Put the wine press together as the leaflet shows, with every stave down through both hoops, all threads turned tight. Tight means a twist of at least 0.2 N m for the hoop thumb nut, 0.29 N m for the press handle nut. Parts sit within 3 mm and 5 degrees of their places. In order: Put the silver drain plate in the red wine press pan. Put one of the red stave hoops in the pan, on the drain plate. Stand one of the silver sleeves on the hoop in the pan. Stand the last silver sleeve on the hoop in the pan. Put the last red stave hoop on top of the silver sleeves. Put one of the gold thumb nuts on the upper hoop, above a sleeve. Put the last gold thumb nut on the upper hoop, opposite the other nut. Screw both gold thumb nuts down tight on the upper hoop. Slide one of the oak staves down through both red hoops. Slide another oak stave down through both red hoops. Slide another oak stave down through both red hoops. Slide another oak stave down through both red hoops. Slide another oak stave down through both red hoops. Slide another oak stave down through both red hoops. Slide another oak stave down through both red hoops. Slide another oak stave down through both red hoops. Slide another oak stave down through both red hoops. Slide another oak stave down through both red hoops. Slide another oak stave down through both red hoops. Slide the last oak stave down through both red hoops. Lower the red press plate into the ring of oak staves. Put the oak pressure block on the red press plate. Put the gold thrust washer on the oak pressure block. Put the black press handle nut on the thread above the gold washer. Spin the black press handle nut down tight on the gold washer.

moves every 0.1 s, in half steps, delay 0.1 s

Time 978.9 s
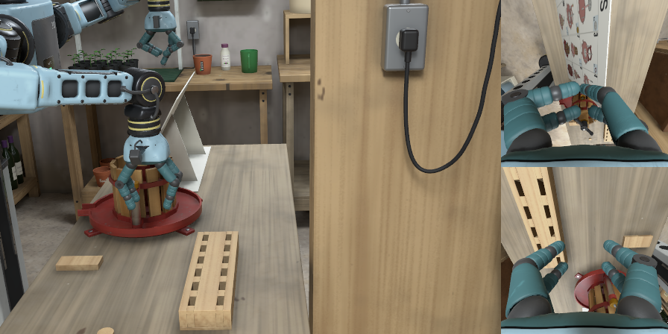C519 R448607511500600500400500506053t518465631i519534631m481535631r481466631e388538465 L436562660500600500600500490000t501499632i519487605m481488606r481513606e386527714

Lt509540505i500468525m500468525r500532525
Lt513551501i500456523m500456523r500544523
Lt512547496i500461514m500460514r500539514
Lt508530494i500475504r500525504
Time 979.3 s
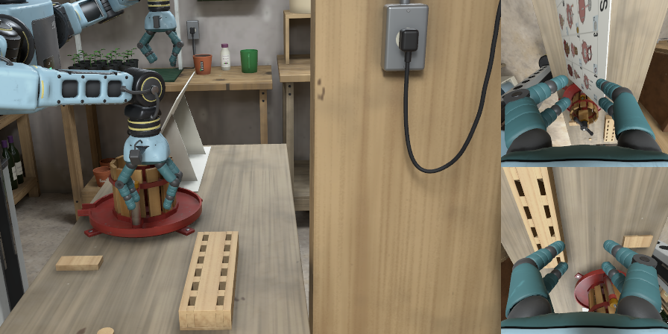C519 R448607511500600500400500506053t518465631i519534631m481535631r481466631e388538465 L436562660500600500600500490071t512542637i519455631m481456631r481545631e386527714

Lt505517495
Li500492499m500492499r500508499
Lr500505499
hold
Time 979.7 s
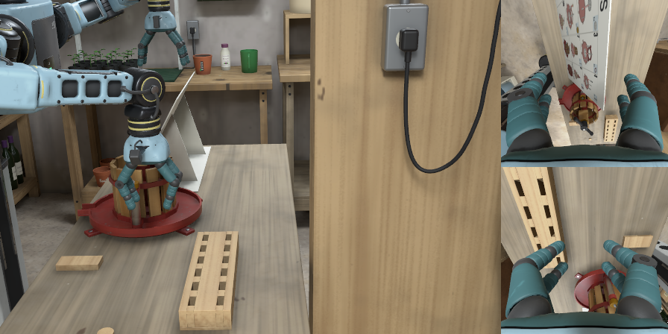C519 R448607511500600500400500506053t518465631i519534631m481535631r481466631e388538465 L436562660500600500600500490112t518566632i519437632m481436632r481564632e386527714

hold
hold
hold
hold
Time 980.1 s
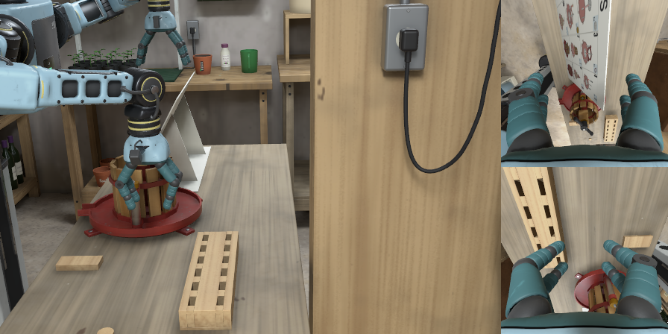C519 R448607511500600500400500506053t518465631i519534631m481535631r481466631e388538465 L436562660500600500600500490112t518566632i519434631m481434631r481565632e386527714

hold
hold
hold
hold
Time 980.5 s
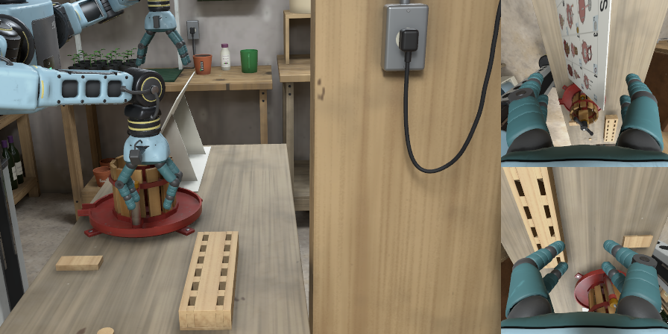C519 R448607511500600500400500506053t518465631i519534631m481535631r481466631e388538465 L436562660500600500600500490112t518566632i519434631m481434631r481565631e386527714

done
